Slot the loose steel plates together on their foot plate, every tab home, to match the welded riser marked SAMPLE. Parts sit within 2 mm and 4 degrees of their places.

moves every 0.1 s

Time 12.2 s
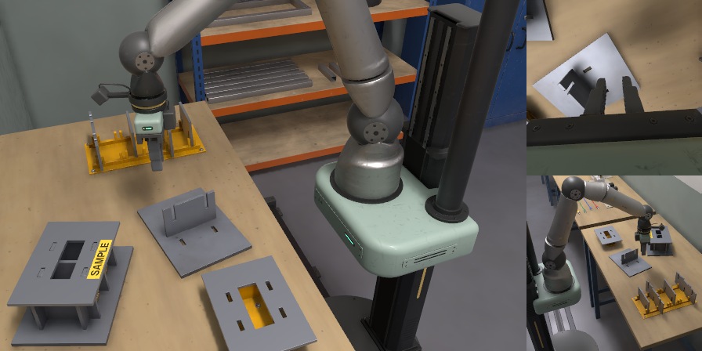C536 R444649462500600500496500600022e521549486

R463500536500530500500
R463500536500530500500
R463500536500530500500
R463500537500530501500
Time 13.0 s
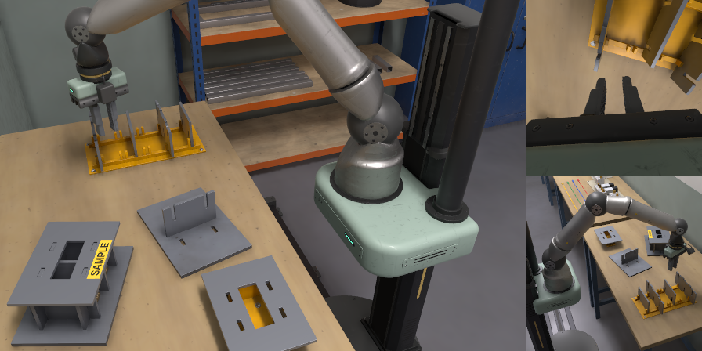C536 R411649495500600500578500562022e497563493

R469500530500525501500
R478500522500518500500
R487500514500511500500
R494500506500505501500
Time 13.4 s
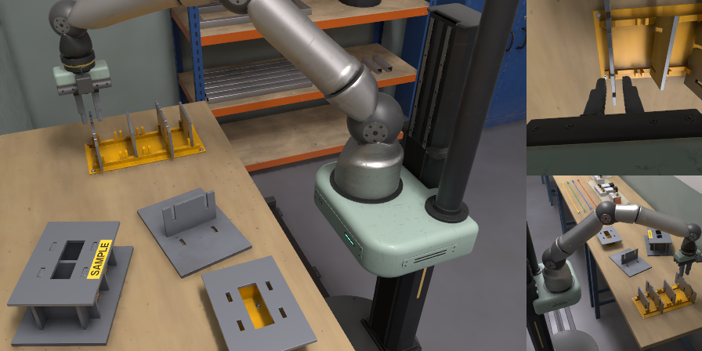C536 R400649505500600500593500537022e488572495

hold
hold
hold
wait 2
R500500499
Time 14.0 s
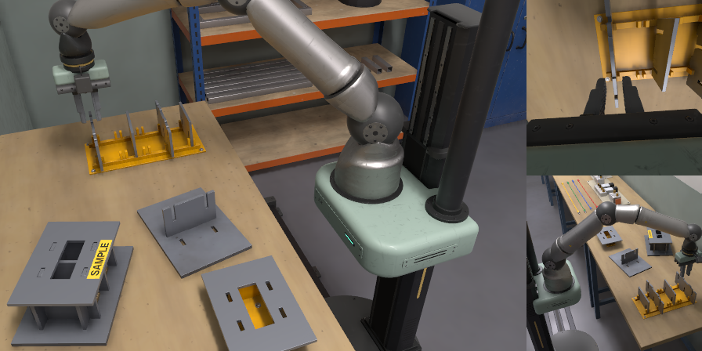C536 R400649505500600500593501536022e488572495

hold
hold
hold
R500504500
R500508500
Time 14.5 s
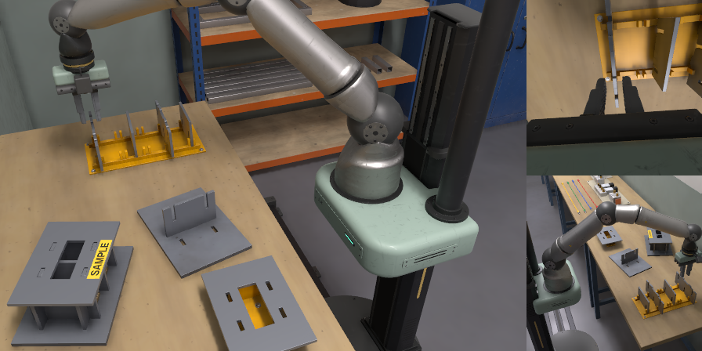C536 R400649505499600500593501536022e488572495

R500515500
R500520500
R500522500
R500521501e495506504
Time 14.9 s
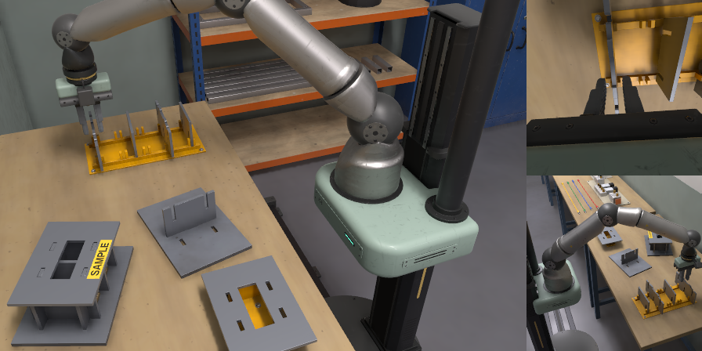C536 R400657505500600500593500536022e486574495

R500517501e496505504
R500511500e497504502
R500506499e498502500
Re499501500
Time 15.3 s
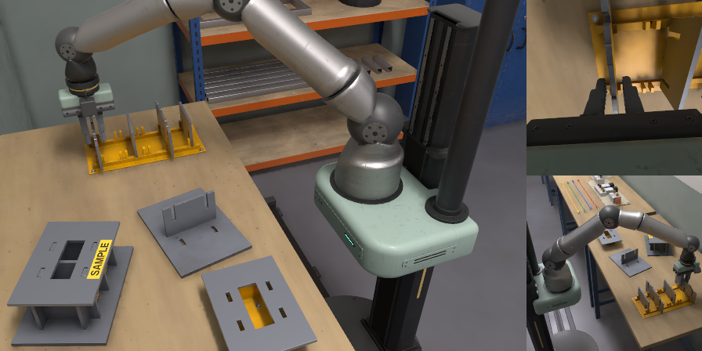C536 R400663505500600500593500536022e485575496

R500500500
R500499500500500500478
hold
hold
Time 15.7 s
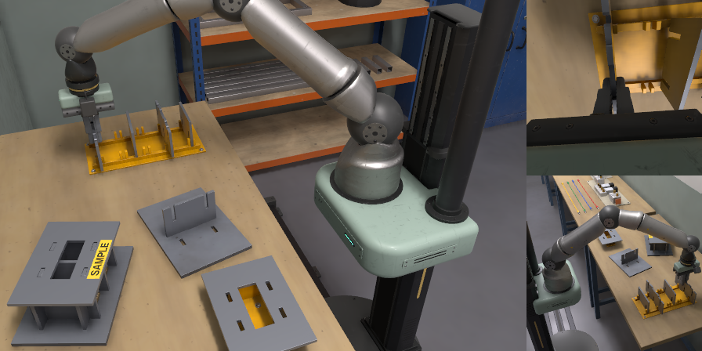C536 R400663505500600500593500536006e485575496

hold
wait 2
R500494500
R500484500
R500469500
